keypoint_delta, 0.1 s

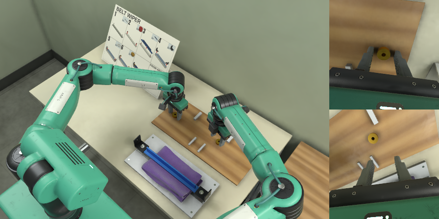R 196 1033 666, 0 100 -1, 50 -1 -86, 44. L 32 1113 851, 0 100 1, -68 -1 73, 44. Base. Camera 1131, -1 79 62, 100 1 0

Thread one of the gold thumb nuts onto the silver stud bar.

R510519527499500500505500503 L500500500 B500500500
